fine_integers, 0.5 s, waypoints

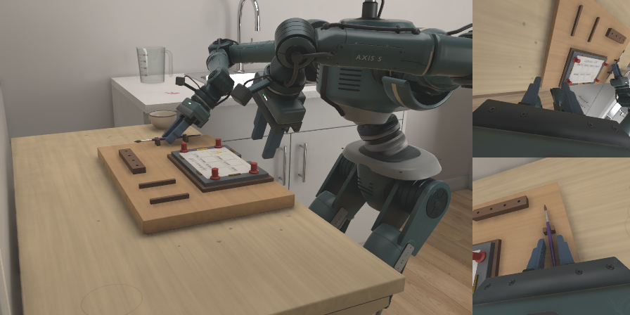R 490 -244 48, 74 -4 -67, -6 -100 -1, 24. L 491 266 168, -2 -47 -88, -5 -88 47, 40. Base. Camera 937 1016 427, -44 -84 -31, -89 46 0
48951,-24385,4788,28515,-925,12667,2354,49119,26592,16799,26535,-784,-136,4000,0,0,0

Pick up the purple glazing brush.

48910,-24455,4704,28550,-698,12571,190,49138,26564,16790,26533,-783,-136,4000,51,-10,-2
